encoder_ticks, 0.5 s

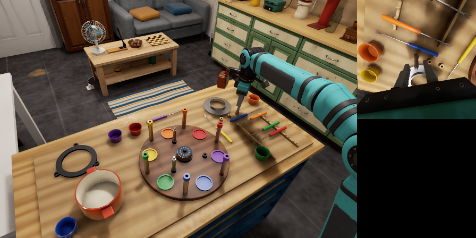R joints 20 10 90 0 80 -49, 717 -234 93, 0 0 -100, -50 87 0, 34. Camera 223 486 726, 59 -43 -68, -57 -82 3
2271,2159,3071,2048,2960,1486,34

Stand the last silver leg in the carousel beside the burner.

2272,2161,3099,2050,2927,1485,34
